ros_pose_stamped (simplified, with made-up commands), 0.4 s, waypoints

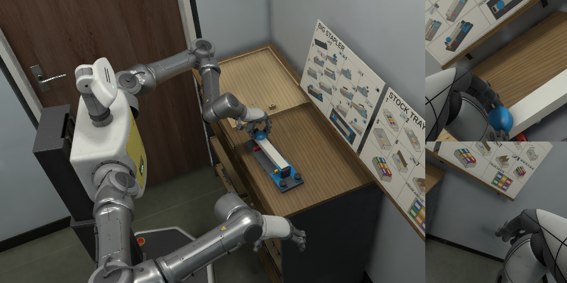R 532 -421 253, 0 0 -100, 100 -1 0, 104, tips 9 -10 133, 25 112 135, 7 113 135, -11 113 131. L 564 162 91, 2 0 -100, -93 -36 -2, 31, tips 15 -28 134, 26 -76 135, 7 -75 135, -11 -46 60. Base. Camera 442 -1110 1428, -3 69 -72, 99 -9 -13
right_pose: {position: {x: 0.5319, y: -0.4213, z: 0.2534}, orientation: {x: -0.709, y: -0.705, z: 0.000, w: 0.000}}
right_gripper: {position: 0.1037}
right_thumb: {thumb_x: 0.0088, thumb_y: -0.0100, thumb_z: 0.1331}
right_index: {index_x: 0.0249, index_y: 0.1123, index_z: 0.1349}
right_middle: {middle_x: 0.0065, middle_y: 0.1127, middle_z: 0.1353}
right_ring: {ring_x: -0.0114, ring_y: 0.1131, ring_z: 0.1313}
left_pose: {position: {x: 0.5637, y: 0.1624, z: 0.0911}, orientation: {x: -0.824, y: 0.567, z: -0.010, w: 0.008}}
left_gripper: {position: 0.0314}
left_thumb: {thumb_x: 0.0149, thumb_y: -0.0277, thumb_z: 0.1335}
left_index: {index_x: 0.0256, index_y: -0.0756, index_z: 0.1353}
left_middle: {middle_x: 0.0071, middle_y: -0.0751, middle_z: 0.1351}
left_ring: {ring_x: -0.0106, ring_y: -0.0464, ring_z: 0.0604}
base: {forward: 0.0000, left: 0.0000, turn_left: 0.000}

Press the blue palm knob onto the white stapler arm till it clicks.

right_pose: {position: {x: 0.5320, y: -0.4216, z: 0.2534}, orientation: {x: -0.709, y: -0.705, z: 0.000, w: 0.000}}
left_pose: {position: {x: 0.5627, y: 0.1619, z: 0.0892}, orientation: {x: -0.823, y: 0.567, z: -0.010, w: 0.008}}
left_gripper: {position: 0.0164}
left_thumb: {thumb_x: 0.0164, thumb_y: -0.0638, thumb_z: 0.1195}
left_index: {index_x: 0.0233, index_y: -0.0555, index_z: 0.1296}
left_middle: {middle_x: 0.0061, middle_y: -0.0571, middle_z: 0.1281}
left_ring: {ring_x: -0.0106, ring_y: -0.0456, ring_z: 0.0609}
